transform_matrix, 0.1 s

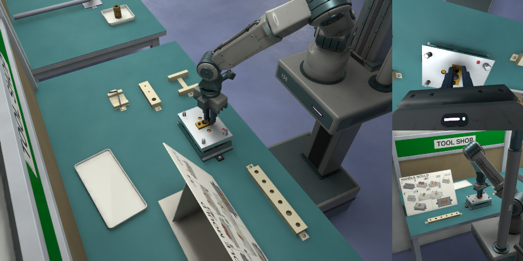R 517 -1 89, 0 0 -100, -35 94 1, 18. Base. Camera 885 725 943, -26 -61 -75, -91 41 -1
matrix: -0.935 -0.354 -0.004 0.517 -0.354 0.935 0.004 -0.001 0.002 0.005 -1.000 0.089; gripper: 0.018
base: 0.000 0.000 0.000

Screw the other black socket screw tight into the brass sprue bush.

matrix: -0.648 -0.762 -0.007 0.517 -0.762 0.648 0.010 -0.002 -0.003 0.011 -1.000 0.090
